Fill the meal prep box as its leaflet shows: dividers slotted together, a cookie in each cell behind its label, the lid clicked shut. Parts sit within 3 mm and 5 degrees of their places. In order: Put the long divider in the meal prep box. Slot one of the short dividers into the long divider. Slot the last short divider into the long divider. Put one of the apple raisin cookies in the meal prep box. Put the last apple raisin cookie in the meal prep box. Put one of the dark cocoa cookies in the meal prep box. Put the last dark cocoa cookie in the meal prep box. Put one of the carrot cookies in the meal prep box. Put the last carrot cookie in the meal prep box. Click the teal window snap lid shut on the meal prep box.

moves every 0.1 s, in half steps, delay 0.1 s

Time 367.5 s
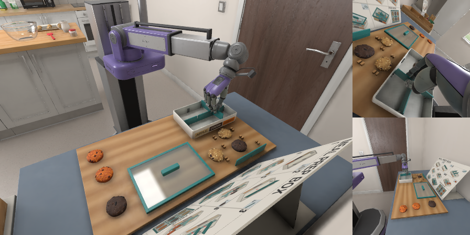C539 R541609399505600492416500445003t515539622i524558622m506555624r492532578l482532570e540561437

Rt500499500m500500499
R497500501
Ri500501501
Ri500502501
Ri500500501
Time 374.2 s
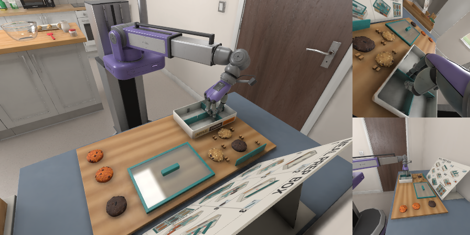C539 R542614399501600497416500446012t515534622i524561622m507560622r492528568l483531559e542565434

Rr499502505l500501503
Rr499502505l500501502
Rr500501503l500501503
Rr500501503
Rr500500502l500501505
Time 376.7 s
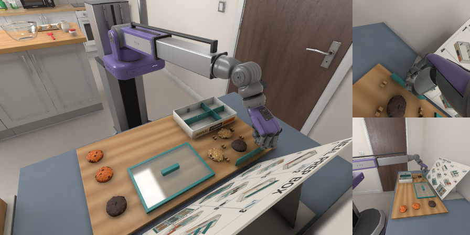C539 R571608351500600500555500417013t515534622i524562623m507561622r491531578l482532570e536559392

hold
R496514500
R495528502
R495536502
R496532503
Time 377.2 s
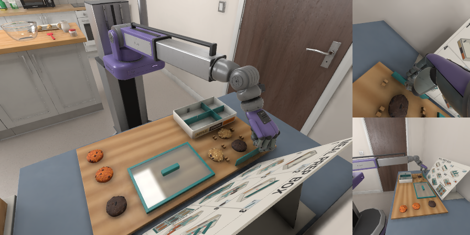C539 R570612351500600500555500417013t515534622i524562623m507561622r491531578l482532570e536562392

R497520501
R497506501
hold
Rt500501500i500498499m500499500
Rt500504500i500495499m500496500
Ri500497499
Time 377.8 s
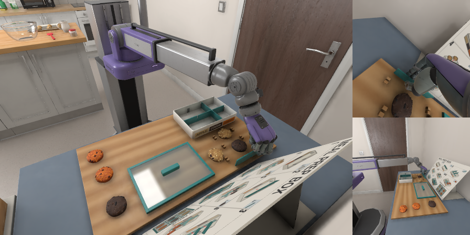C539 R570616352500600500555500417012t515534622i524561623m507561622r491531578l482532570e535566392

Rt500504500i500499500m500496500
Rt500504500i500499500m500496500
Ri500496499m500496500
Rt500504500m500496500
Rt500499500i500496499m500501500
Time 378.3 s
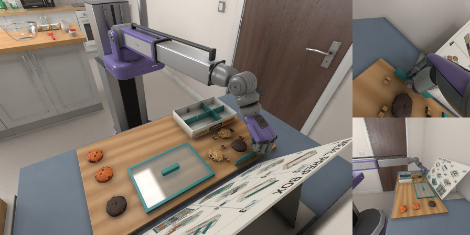C539 R570616352500600500555500417002t515539622i524557622m507555623r491531578l482532570e535566392

Rt501503499i500499500m499499500
Rt501507497i499498499m499497498r500499496l501500498
Ri499499500l501499496
Ri499498500r500499496
Ri500497499m500497499r500499496l501499496
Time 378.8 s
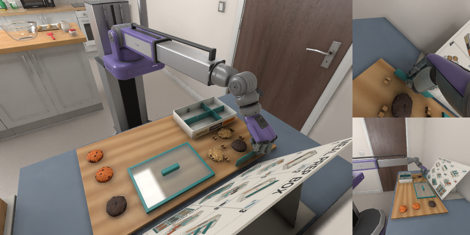C539 R570616352500600500555500417000t515540622i524555621m506555623r491531576l482532568e535566392

Rr500499496l501500496
Rr500499496
Rr500499496l501500498
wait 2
R497496501r500500497l501500500
hold
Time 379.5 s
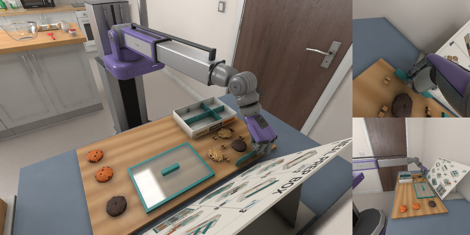C539 R570616352500600500555500417000t515540622i524555621m506555623r492529570l483531562e535566392

hold
hold
R500466500t500509497i498495499m500495498
R497432501t501514495i498493498m499492497r500500497l500500499
R490406506500508500500t501514494r500500496l500500498
R481404515502518501500l500500497
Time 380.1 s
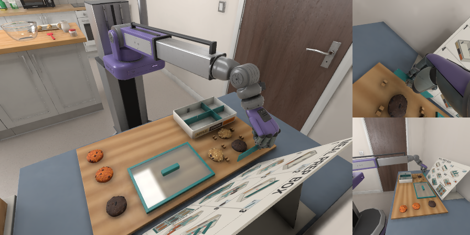C539 R570607352500600500555500416000t515541622i523554621m506554623r492529568l483531560e535560392

R462434533502538501500t502515494r500500496
R443470548500556500500
R434494557500566500500
R433502559500568500500
R433504556499568502500
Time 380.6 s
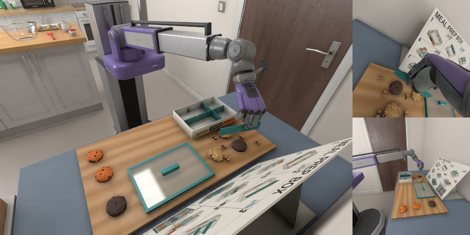C539 R559596362501600500516500401000t515541622i523554621m506554623r492529565l483531557e533548405

R432504558501570503500
R432502558501570503500
R433504559502568501500
R433504556501568503500
R433504556501570503500
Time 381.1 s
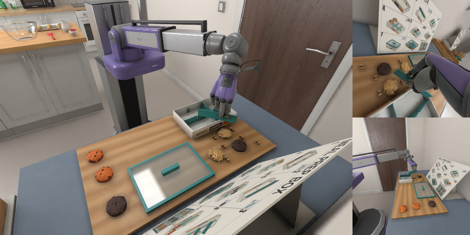C539 R542597376501600500457500410000t515541622i523554621m506554623r492529565l483531557e532550420

R433504556501568503500
R435506555502566501500t501514494m500492496r500500498l501500500
R448514543502554501500
R463522531504538502500
R479520516503520504500
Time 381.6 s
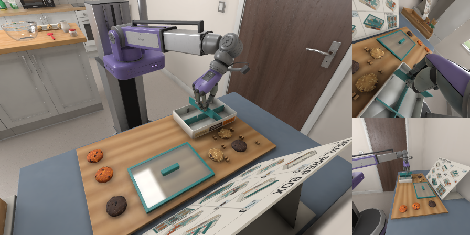C539 R527599389501600499417500444000t514541622i523554621m506554623r492529564l483531557e530551425

hold
hold
hold
R499506497
R501512494497498501500
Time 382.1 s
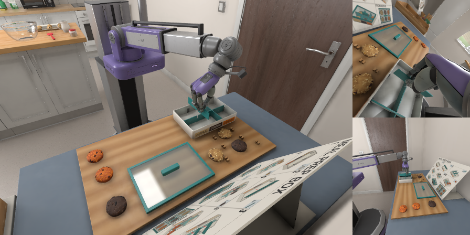C539 R526601390500600500414500449000t514541622i523554621m506554623r492529564l483531557e530553425

R501510494
hold
hold
hold
R497502501
R498504499
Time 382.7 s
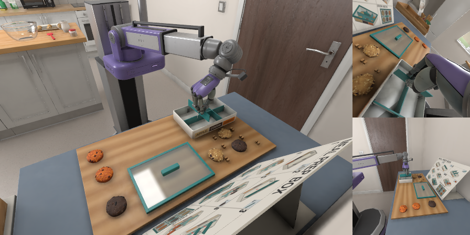C539 R526603389499600499415499448000t514541622i523554621m506554623r492529564l483531557e530555425

R498506499
R497506501
hold
R496500503
R496502503
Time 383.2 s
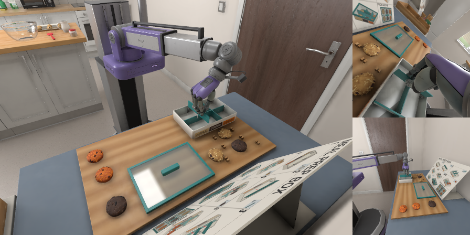C539 R526605389499600499415499448000t514541622i523554621m506554623r492529564l483531557e530557425

R497506501
R498508499504500502500
R499506497505500503500
R499504497
R498502499
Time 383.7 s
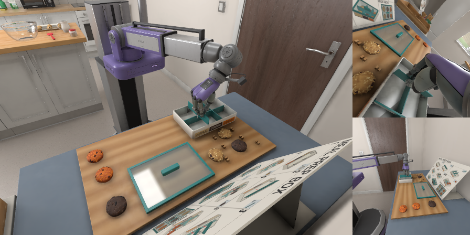C539 R526606389498600501415499448000t514541622i523554621m506554623r492529564l483531557e531558424

hold
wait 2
R497500501500502500500
hold
R498500499
R498500499i499495498m499491495
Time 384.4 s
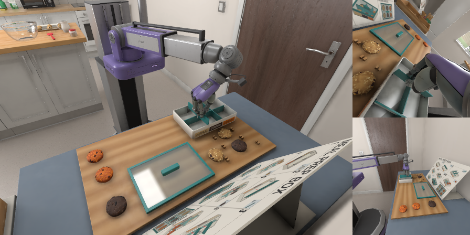C539 R526607389498600501414499449000t514541622i523554621m506554623r492529564l483531557e531559424

R496502500
hold
R497500501
R498500499
hold
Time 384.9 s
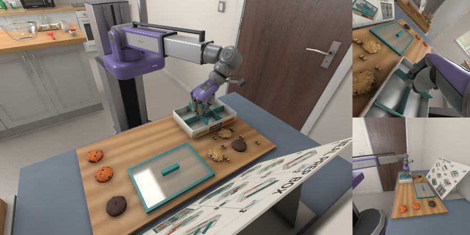C539 R526608389498600501414499449000t514541622i524555621m506553623r492529564l483531557e531559423

R497500501
R497500501
R497500501
R497502501
R499502502502498501500
R500504500504500502500
R498508499
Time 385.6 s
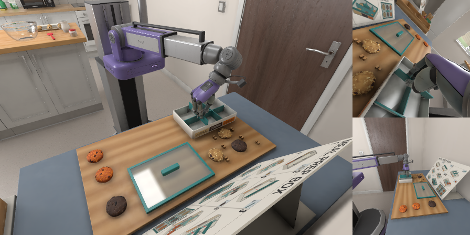C539 R526608389497600501414499448000t515541622i524555621m506553623r492529564l483531557e531560423

hold
R498506499
hold
hold
R498500499
R498496499
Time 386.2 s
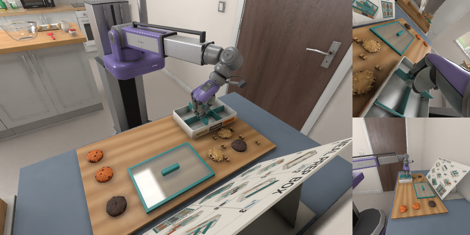C539 R526608389497600503414499449000t514541622i524555621m506553622r492529564l483531557e531560422

R498496499
R497496501
hold
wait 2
R497498501500498500500
R497498501500496500500
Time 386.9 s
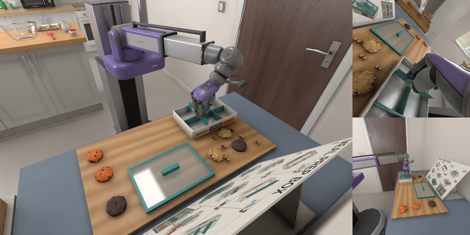C539 R526608389497600503414499449000t514541622i524555621m506553622r492529564l483531557e531559422

R497498501500494500500
R497498501500492500500
hold
hold
R499500502
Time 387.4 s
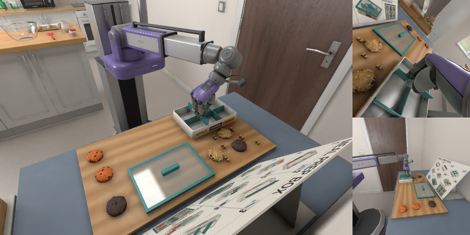C539 R526608389496600503417498445000t514541622i524555621m506553622r492529564l483531557e531559424

R499502502
R497502501
R498504499
R498506499
R497508501t500514494m500492496
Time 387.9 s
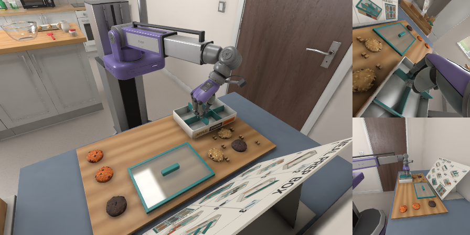C539 R526608389496600502417498445000t514541622i524555621m506553622r492529564l483531557e531560424

hold
hold
R498502499
R498496499502500501500
hold
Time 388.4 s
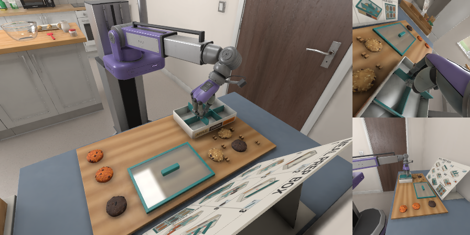C539 R526608389497600502417498445000t514541622i524555621m506553622r492529564l483531557e531560424

R498498499502500501500
hold
hold
hold
R498496499502500501500
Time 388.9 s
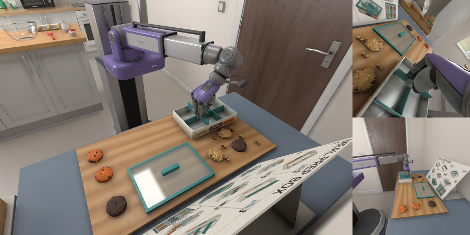C539 R526608389496600504417499445000t514541622i524555621m506554623r492529564l483531557e531560423

hold
R500500500502502501500
R499502502504502502500
R498502499
hold
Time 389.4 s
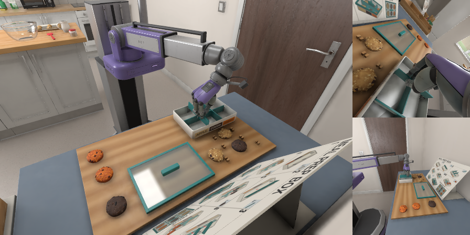C539 R526608389495600506416499445000t514541622i524555621m506554623r492529564l483531557e532560422

R497498501502500501500
R497498501
hold
hold
hold
R497498501499500497500
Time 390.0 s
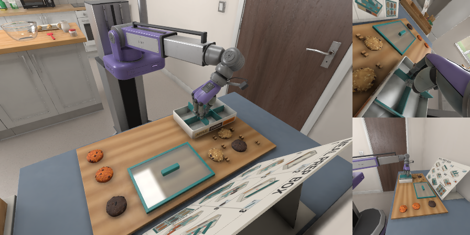C539 R526609389494600507416499445000t514541622i524555621m506554623r492529564l483531557e532560421

R497500501497500496500
R496500503496500498500
R496500503496500498500
R497500501496500498500
R497500501496500498500
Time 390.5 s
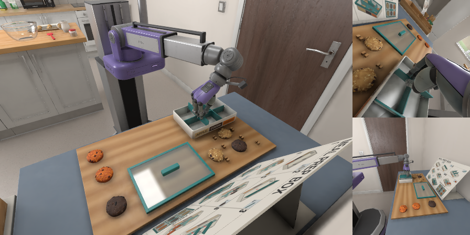C539 R526609389496600505416499445000t514541622i524555621m506554623r492529564l483531557e531560422

R497500501
hold
hold
hold
R497502501
R497506501
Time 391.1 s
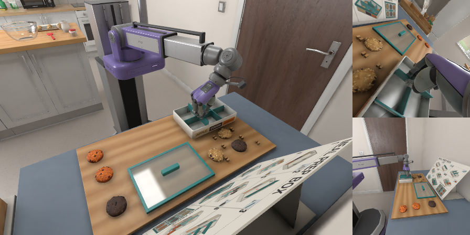C539 R526609389496600503416499445000t514541622i524555621m506554623r492529564l483531557e531561423

R498508499t501515493
R498508499
R497512501
R497516501
R497516501
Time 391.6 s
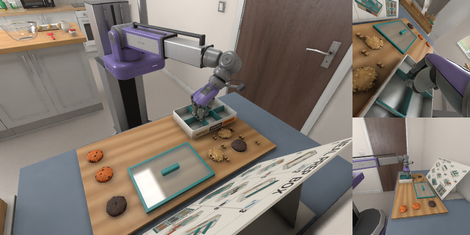C539 R526612389496600503416499445000t514541621i524555621m506554623r492529564l483531557e531563423

R497512501
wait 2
Rt500507497i499497499m500496498r500500499
Rt500500501i500499500m500499500r500500501
Rt500499500i500501500m500501500r499500500
Ri500501500r500500499
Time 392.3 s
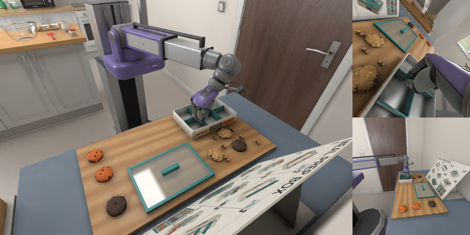C539 R526614389496600503416499445000t515540622i524555621m507554623r493529564l483531557e531565423

Rt500500499i500501500m500501500r500500499
Rt500499500i500502500m500501500
Rt500497500i501505501m500503500
Ri501503500
Rt500497500i500502500m500503500r500500503l500500502
